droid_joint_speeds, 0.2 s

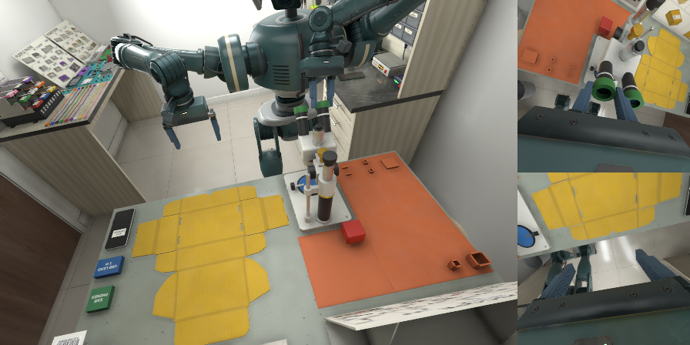R joints 1 109 15 123 -65 93 -144, 320 -358 246, 0 0 -100, 0 -100 0, 110. L joints 135 21 -95 136 -83 74 123, 302 15 268, 50 -12 -86, 8 -98 18, 38. Torso joints 404. Base. Camera 897 -208 667, -69 0 -73, 15 98 -14

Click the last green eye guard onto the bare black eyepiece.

[-0.03, 0.01, 0.01, -0.01, 0.00, -0.02, -0.01, 0.00, -0.08, -0.01, -0.10, -0.03, -0.13, -0.04, -0.01, 1.00, 0.000, 0.000, 0.000, 0.00]
